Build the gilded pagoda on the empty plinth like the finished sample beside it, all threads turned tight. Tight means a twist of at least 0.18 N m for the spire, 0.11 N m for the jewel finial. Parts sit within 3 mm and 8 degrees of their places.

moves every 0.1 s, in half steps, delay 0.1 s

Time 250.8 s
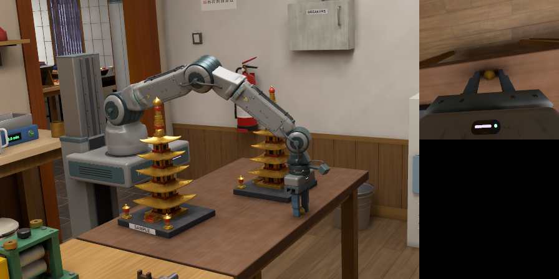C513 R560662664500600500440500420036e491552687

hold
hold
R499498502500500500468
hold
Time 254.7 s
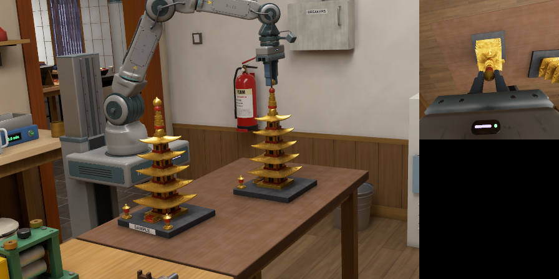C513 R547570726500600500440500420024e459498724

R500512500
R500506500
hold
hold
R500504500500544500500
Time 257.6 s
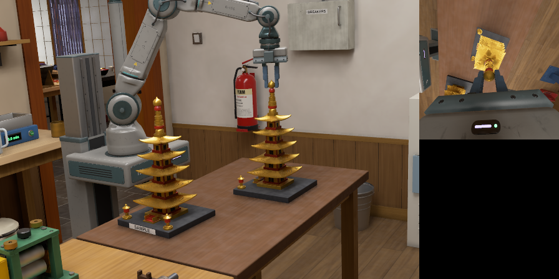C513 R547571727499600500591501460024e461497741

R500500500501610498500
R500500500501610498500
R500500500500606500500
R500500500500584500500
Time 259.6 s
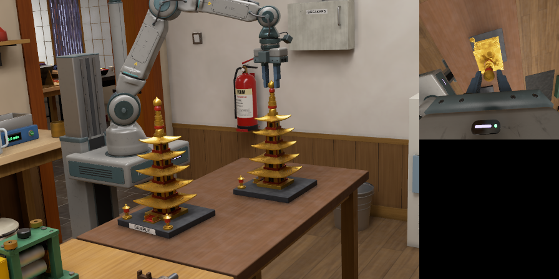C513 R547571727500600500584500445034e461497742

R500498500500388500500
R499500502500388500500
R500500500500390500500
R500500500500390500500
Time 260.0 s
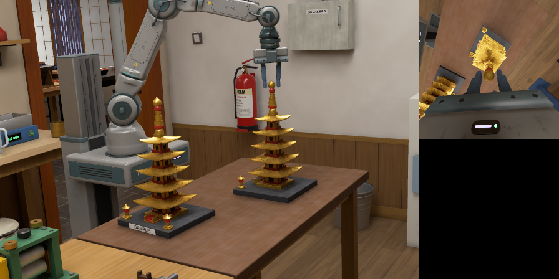C513 R547571727500600500598500521034e461497739

R500500500498390499500
R498500499497390500500
R498500499499390502500
R500500500499390502500
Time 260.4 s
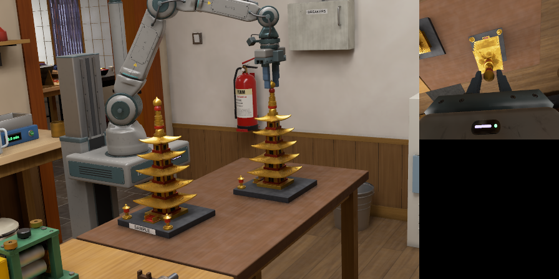C513 R547571727500600499554501584034e460497736

R500500500500388500500
R499500502500388500500
R500500500500390500500
R500500500499390502500
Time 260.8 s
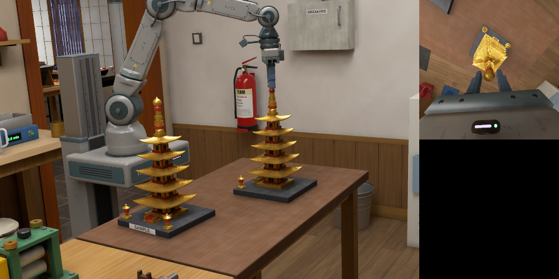C513 R547571727501600500479500598034e459497733

R500500500499390502500
R500500500500390500500
R500500500500390500500
R500500500500390500500
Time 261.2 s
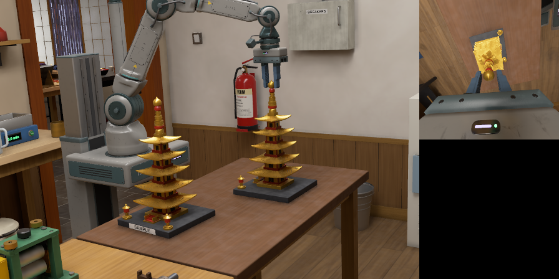C513 R547571727501600500416500554034e459497730

R500500500499388502500
R500500500499388502500
R500500500500394500497
R500500500500416500500
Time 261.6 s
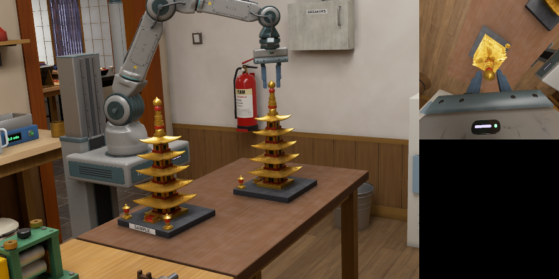C513 R547571727500600500402500478033e460498726

R500500500500442500500
R500500500500468500500
hold
hold
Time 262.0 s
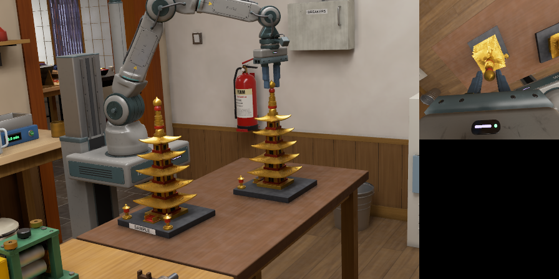C513 R547571727500600500417500445031e460498725

R500500500500502500469
hold
hold
hold
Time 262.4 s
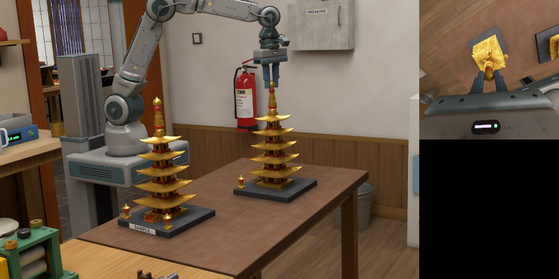C513 R547571726500600500416500445024e460498725

R500500500500506500500
R500500500500544500500
R500500500501584498500
R500500500501606498500
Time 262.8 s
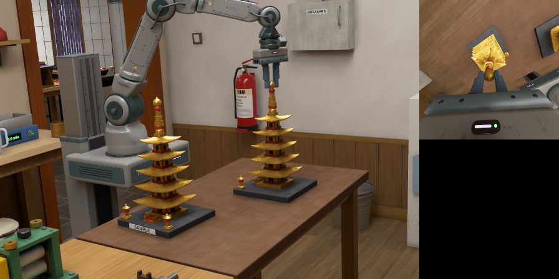C513 R547571727500600500404500472024e460498726

R500500500500610500500
R500500500500610500500
R500500500500610500500
R500500500500610500500
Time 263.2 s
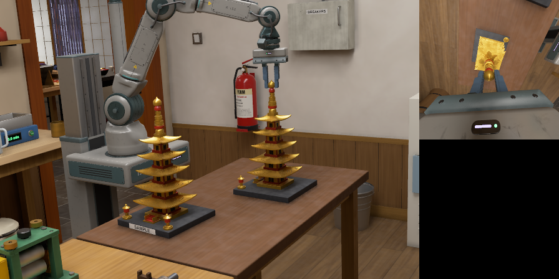C513 R547571727500600500412500547024e460497730

R500500500500612500500
R500500500501612498500
R500500500501610498500e500498523
R500500500500610500500
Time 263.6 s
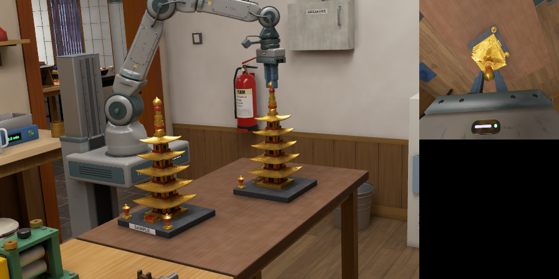C513 R547571727500600500472500596024e460497733

R498500499500610500500
R498500499500612500500
R500500500500612500500
R499500502500610500500
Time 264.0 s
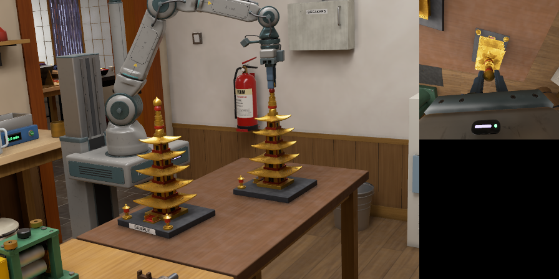C513 R547571726500600500548500588024e460497737

R499500502500610500500
R499500502501610498500
R499500502501610498500
R499500502501610498500
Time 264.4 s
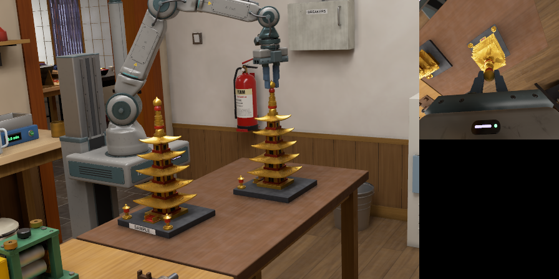C513 R547571726500600500596500528024e461497739

R500500500500612500500
R500500500501612498500
R500500500501610498500
R500500500501610498500
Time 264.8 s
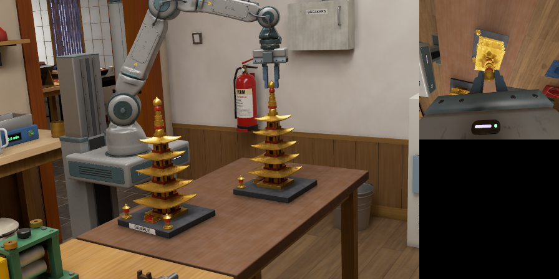C513 R547571726500600500588500452024e461497742

R500500500500610500500
R500500500500610500500
R500500500500606500500
R500498500500586500500
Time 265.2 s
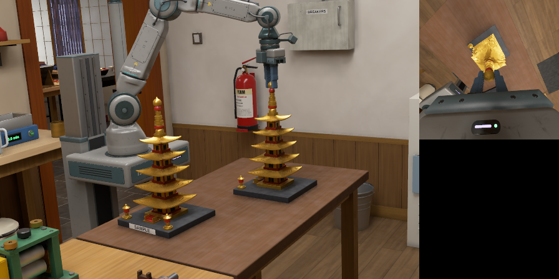C513 R547571727500600500529500404024e462498745

R500498500500560500500
R500498500500532500500
hold
hold
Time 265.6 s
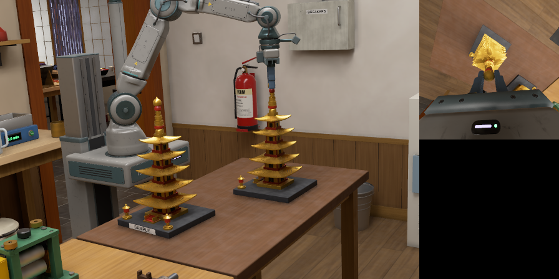C513 R547571727500600500501500400024e462498746

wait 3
R501498498
hold
hold
R501498498500500500511
hold
hold
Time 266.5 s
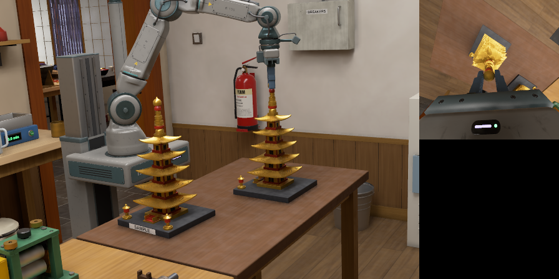C513 R547571727500600500501500400034e462498746

hold
R500500500500476500500
R500500500500434500500
R500498500500402500500
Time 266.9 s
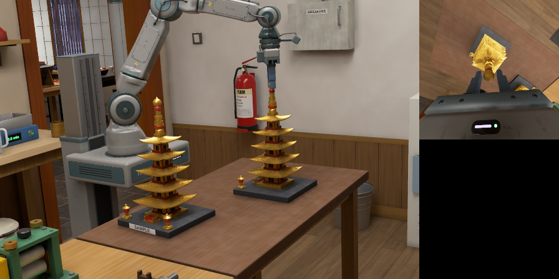C513 R547571727499600500513500401035e462498745

R498498499500392500500
R498498499500390500500
R500500500500390500500
R500500500500388500500
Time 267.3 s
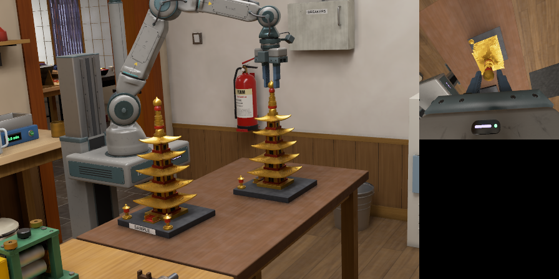C513 R547571726499600500578500437035e461497742

R500500500500388500500
R499500502500390500500
R500500500500390500500
R500500500500390500500
